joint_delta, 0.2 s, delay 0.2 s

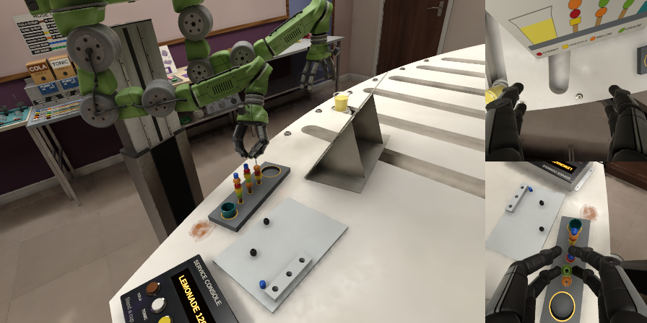R joints -44 -16 92 25 80 159 -47, 418 -28 164, 11 -53 -84, -98 -19 0, 8, tips 18 -13 145, 18 11 144, -18 16 146, -18 -15 146. L joints 34 -6 94 30 74 -163 114, 447 442 241, 0 0 -100, -28 -96 0, 126, tips 18 74 147, 18 -74 147, -18 -74 147, -18 74 147. Torso joints 833. Base. Camera 881 -604 595, -55 65 -52, 80 58 -14

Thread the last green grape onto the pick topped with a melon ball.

R470560463461490519517492t500508498i500490496m500485494r500515494 L500499501500500500500500 B500500500
